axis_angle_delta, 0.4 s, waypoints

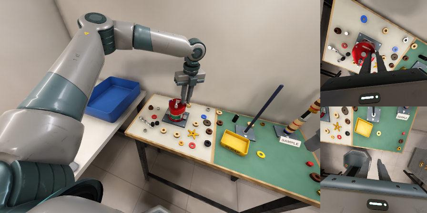R 435 -247 1047, 0 0 -100, 8 -100 0, 29. L 632 136 904, 0 0 -100, 63 -78 0, 18. Base. Camera 130 36 1319, 66 33 -68, 44 -90 0

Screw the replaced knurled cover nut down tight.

right position: 0.0 0.0 0.0
left position: 0.1 0.0 0.0; rotation: 0.00 0.00 -1.00 61.5; gripper: 0.0
base: 0.0 0.0 0.0
